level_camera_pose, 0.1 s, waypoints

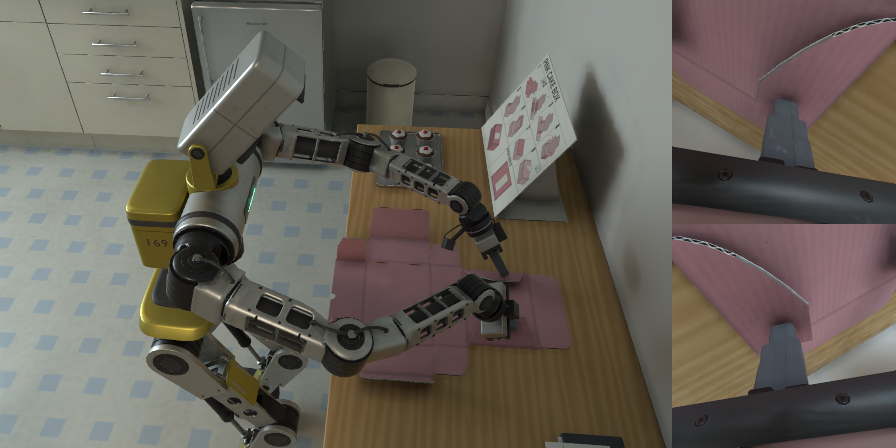R 373 1101 855, 54 80 26, 9 -36 93, 0. L 386 1101 1015, 49 80 -34, 5 36 93, 0. Base. Camera 1140, -1 68 73, 100 1 0
R593775464554580526509464593000 L597775504549580466505536593000 B500500500

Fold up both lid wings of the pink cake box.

R594778468554579530509460591000 L596778500549579462504541591000
